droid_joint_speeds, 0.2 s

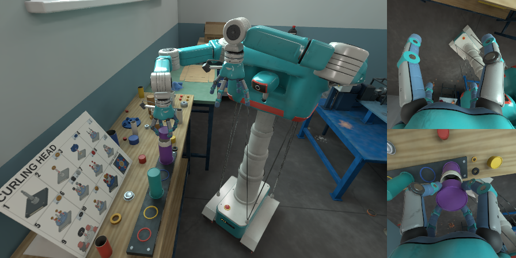R joints 77 45 -67 76 -94 91 65, 549 -226 182, 0 0 -100, -94 35 0, 52, tips 0 -32 122, 33 0 122, 0 33 123, -32 0 123. L joints 106 23 -66 78 -76 100 -10, 418 -23 356, 0 0 -100, 0 -100 0, 126, tips 0 73 123, 73 0 123, 0 -73 123, -73 0 123. Torso joints 529. Base. Camera 1002 286 663, -64 -51 -57, -63 77 2

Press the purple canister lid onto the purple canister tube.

[-0.05, -0.02, -0.01, -0.15, 0.01, -0.05, -0.14, 0.71, 0.000, 0.000, 0.000, 0.000, 0.000, 0.000, 0.000, 0.000, 0.000, 0.000, 0.000, 0.000, 0.00, 0.00, 0.00, -0.01, 0.00, 0.00, 0.00, 0.00, 0.000, 0.000, 0.000, 0.000, 0.000, 0.000, 0.000, 0.000, 0.000, 0.000, 0.000, 0.000, 0.000, 0.000, 0.000, 0.00]
